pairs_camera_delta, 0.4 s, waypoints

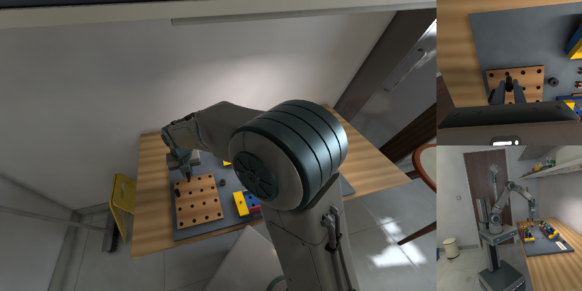R -121 109 646, 0 64 77, 97 -18 15, 16. Base. Head 40 50. Camera 670, 0 -64 -77

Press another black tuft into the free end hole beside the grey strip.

position x=+142 y=+6 z=-58 rotation rx=-0.1 ry=+0.0 rz=+0.0 grip=-16
